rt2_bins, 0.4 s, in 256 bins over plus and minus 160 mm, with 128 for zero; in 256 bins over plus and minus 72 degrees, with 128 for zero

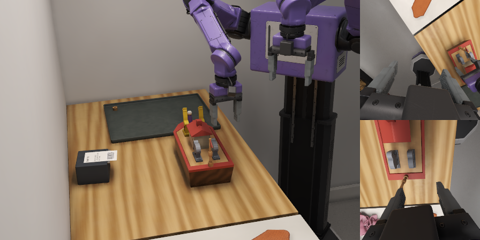R 540 -55 1054, -1 -2 -100, -78 63 -1, 70. L 586 176 1245, 0 0 -100, 0 -100 0, 94. Base. Camera 1896 671 1739, -76 -51 -41, -54 84 -4

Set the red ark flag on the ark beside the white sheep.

0 61 164 137 128 128 143 66 128 128 128 128 128 128 0 128 128 128
